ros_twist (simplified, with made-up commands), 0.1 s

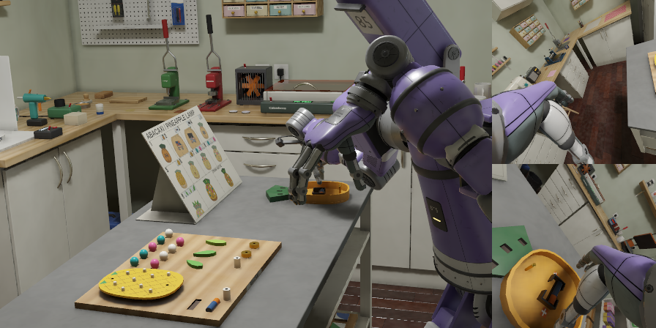R -56 -733 930, -26 16 -95, -52 -85 0, 71, tips 15 -12 123, 15 105 124, 6 43 74, -10 40 66. L 427 234 1220, 0 0 -100, -100 0 0, 96, tips 15 12 123, 21 -106 124, 4 -106 125, -13 -107 122. Base. Camera 954 1235 1569, -35 -90 -26, -93 37 -4

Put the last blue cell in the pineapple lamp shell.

right_twist: {linear: {x: 0.039, y: 0.023, z: 0.050}, angular: {x: 0.00, y: 0.00, z: 0.09}}
right_gripper: {position: 0.050}
right_thumb: {thumb_x: 0.000, thumb_y: 0.044, thumb_z: -0.007}
right_index: {index_x: 0.000, index_y: -0.047, index_z: -0.027}
right_middle: {middle_x: 0.000, middle_y: 0.000, middle_z: 0.000}
right_ring: {ring_x: 0.000, ring_y: 0.000, ring_z: 0.000}
left_twist: {linear: {x: 0.000, y: 0.000, z: 0.000}, angular: {x: 0.00, y: 0.00, z: 0.00}}
left_gripper: {position: 0.096}
left_thumb: {thumb_x: 0.000, thumb_y: 0.000, thumb_z: 0.000}
left_index: {index_x: 0.000, index_y: 0.000, index_z: 0.000}
left_middle: {middle_x: 0.000, middle_y: 0.000, middle_z: 0.000}
left_ring: {ring_x: 0.000, ring_y: 0.000, ring_z: 0.000}
cmd_vel: {linear: {x: 0.000, y: 0.000}, angular: {z: 0.00}}
